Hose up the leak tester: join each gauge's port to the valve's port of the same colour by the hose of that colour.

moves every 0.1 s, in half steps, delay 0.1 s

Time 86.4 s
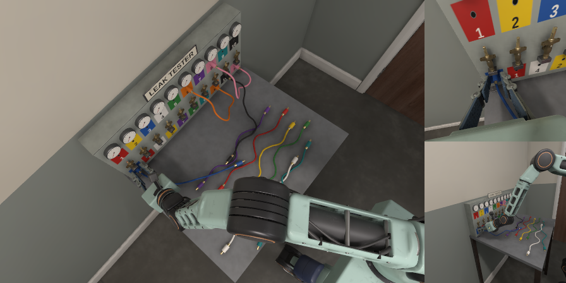C568 R418716310434547559566498576029e509608262

R528484476500502500500
R551472474500512498500
R570466479498526498500
R580476493498540498500
R584494510498548498500
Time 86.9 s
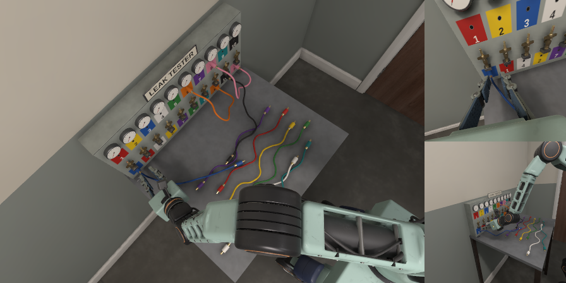C568 R430710305442548566574499567029e511600257

R586506519496552497500
R588506519496554497500
R591504515496554497500
R591506511498554500500
R593506512498554500500
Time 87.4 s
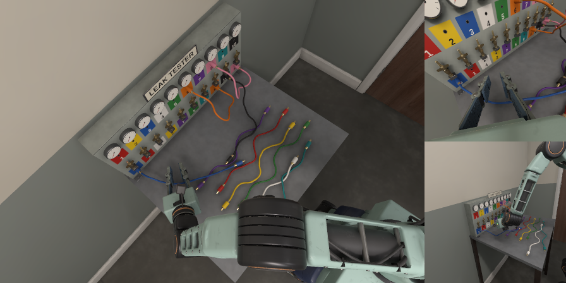C568 R453710309478550584597499526029e512598252

R594506508496554499500
R595506504496554499500
R593506499496552499500
R592506497496554499500
R588504495498554500500
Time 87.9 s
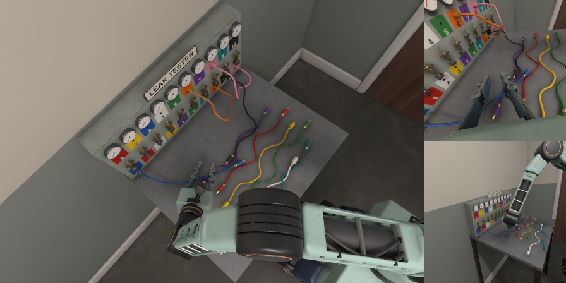C568 R478712310519553583598500478029e511600256

R582504495498550500500
R574508496498546500500
R553518501498532500500
R528528505498516500500
R511520506
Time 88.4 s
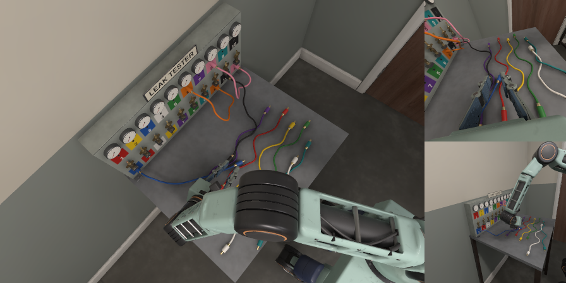C568 R497715309548554569583499444029e511602262

R503508505
hold
hold
R501500504500508500500
R502500511500520500500
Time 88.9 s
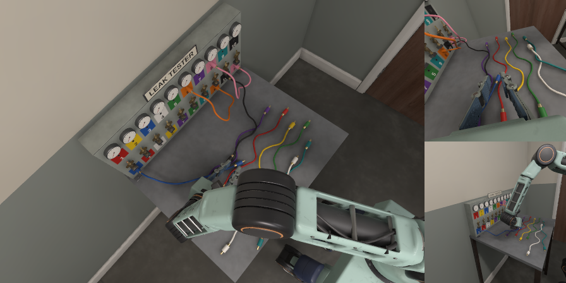C568 R498716310549554568582499442029e511604263

R505504519500532500500
R508506524500540500500
R511512528500546500500
R513518529500544502500
R512532524500534502500
